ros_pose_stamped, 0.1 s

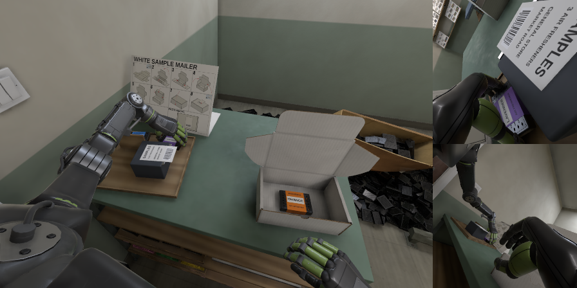R 277 -62 956, 25 78 -57, 17 54 82, 26, tips 15 26 124, 21 67 125, 4 67 125, -12 68 122, -27 71 110. L 545 468 873, 26 6 -96, -20 98 0, 96, tips 15 15 122, 21 -102 125, 4 -97 125, -13 -96 121, -28 -98 106. Base. Head 26 44. Camera 95 37 1431, 65 32 -70, 44 -90 0
right_pose: {position: {x: 0.2774, y: -0.0620, z: 0.9557}, orientation: {x: 0.136, y: 0.876, z: 0.457, w: 0.072}}
right_gripper: {position: 0.0260}
right_thumb: {thumb_x: 0.0153, thumb_y: 0.0262, thumb_z: 0.1242}
right_index: {index_x: 0.0213, index_y: 0.0670, index_z: 0.1253}
right_middle: {middle_x: 0.0037, middle_y: 0.0675, middle_z: 0.1252}
right_ring: {ring_x: -0.0123, ring_y: 0.0676, ring_z: 0.1216}
right_little: {little_x: -0.0272, little_y: 0.0705, little_z: 0.1096}
left_pose: {position: {x: 0.5452, y: 0.4676, z: 0.8729}, orientation: {x: -0.098, y: 0.986, z: 0.015, w: 0.135}}
left_gripper: {position: 0.0960}
left_thumb: {thumb_x: 0.0152, thumb_y: 0.0146, thumb_z: 0.1220}
left_index: {index_x: 0.0212, index_y: -0.1024, index_z: 0.1254}
left_middle: {middle_x: 0.0042, middle_y: -0.0972, middle_z: 0.1254}
left_ring: {ring_x: -0.0130, ring_y: -0.0965, ring_z: 0.1213}
left_little: {little_x: -0.0280, little_y: -0.0983, little_z: 0.1055}
base: {forward: 0.0000, left: 0.0000, turn_left: 0.000}
head: {pan: 0.455, tilt: 0.769}

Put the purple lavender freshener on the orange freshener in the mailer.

right_pose: {position: {x: 0.2772, y: -0.0621, z: 0.9557}, orientation: {x: 0.136, y: 0.876, z: 0.458, w: 0.072}}
right_gripper: {position: 0.0264}
right_thumb: {thumb_x: 0.0153, thumb_y: 0.0259, thumb_z: 0.1243}
right_index: {index_x: 0.0213, index_y: 0.0672, index_z: 0.1253}
right_middle: {middle_x: 0.0037, middle_y: 0.0676, middle_z: 0.1253}
right_ring: {ring_x: -0.0123, ring_y: 0.0675, ring_z: 0.1216}
right_little: {little_x: -0.0272, little_y: 0.0703, little_z: 0.1096}
left_pose: {position: {x: 0.5453, y: 0.4673, z: 0.8728}, orientation: {x: -0.098, y: 0.986, z: 0.015, w: 0.135}}
left_gripper: {position: 0.0810}
left_thumb: {thumb_x: 0.0144, thumb_y: -0.0088, thumb_z: 0.1263}
left_index: {index_x: 0.0202, index_y: -0.0923, index_z: 0.1274}
left_middle: {middle_x: 0.0042, middle_y: -0.0932, middle_z: 0.1254}
left_ring: {ring_x: -0.0120, ring_y: -0.0945, ring_z: 0.1223}
left_little: {little_x: -0.0280, little_y: -0.0978, little_z: 0.1053}
head: {pan: 0.453, tilt: 0.769}
